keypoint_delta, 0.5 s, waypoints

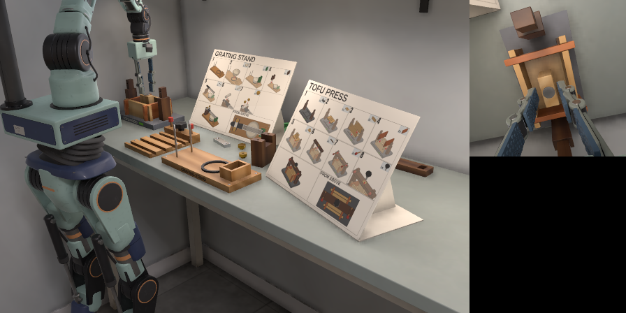R -368 481 1973, 0 100 1, -72 0 -69, 35. Base. Camera 612, -2 37 93, 100 5 0

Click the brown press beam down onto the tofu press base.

R588442399524500520475499476 B500500500
